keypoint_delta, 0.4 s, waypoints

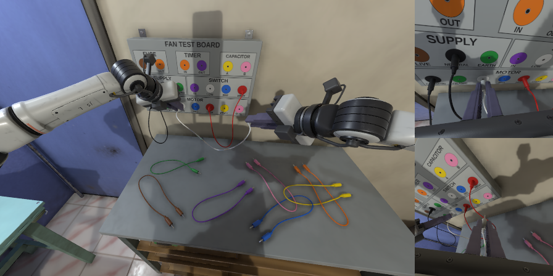R 141 267 402, -41 50 76, 71 70 -9, 11. L -115 294 542, 26 68 69, 96 -26 -11, 10. Base. Head 0 40. Camera 504, 0 64 77, 100 0 0

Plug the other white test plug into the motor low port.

R500500500508508500493493501 L503500515488501504507496501 B500500500
